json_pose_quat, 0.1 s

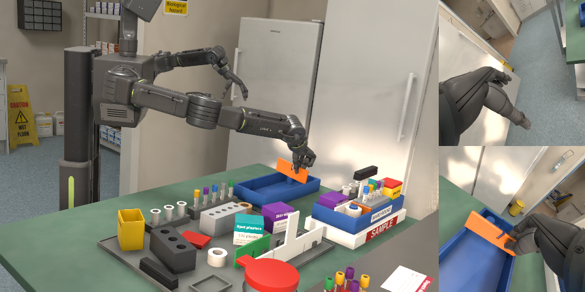R 681 -156 81, -3 14 -99, 74 67 7, 0, tips 13 33 104, 20 43 106, 6 45 105, -8 36 47, -18 35 43. L 456 359 229, 0 0 -100, -100 0 0, 81, tips 13 10 103, 18 -89 104, 3 -90 105, -11 -90 102, -24 -88 86. Base. Camera 384 -1642 552, 1 96 -27, 100 1 9
{"right": {"position": [0.681, -0.156, 0.081], "rotation": [0.044, -0.404, -0.912, -0.059], "gripper": 0.000, "thumb": [0.013, 0.033, 0.104], "index": [0.020, 0.043, 0.106], "middle": [0.006, 0.045, 0.105], "ring": [-0.008, 0.036, 0.047], "little": [-0.018, 0.035, 0.043]}, "left": {"position": [0.456, 0.359, 0.229], "rotation": [0.001, 0.707, -0.707, 0.000], "gripper": 0.081, "thumb": [0.013, 0.010, 0.103], "index": [0.018, -0.089, 0.104], "middle": [0.003, -0.090, 0.105], "ring": [-0.011, -0.090, 0.102], "little": [-0.024, -0.088, 0.086]}, "base": [0.000, 0.000, 0.000]}

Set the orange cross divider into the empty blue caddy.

{"right": {"position": [0.682, -0.155, 0.078], "rotation": [0.036, -0.400, -0.914, -0.059], "thumb": [0.021, 0.070, 0.080], "index": [0.013, 0.022, 0.094], "middle": [0.003, 0.029, 0.095], "ring": [-0.008, 0.035, 0.048]}}
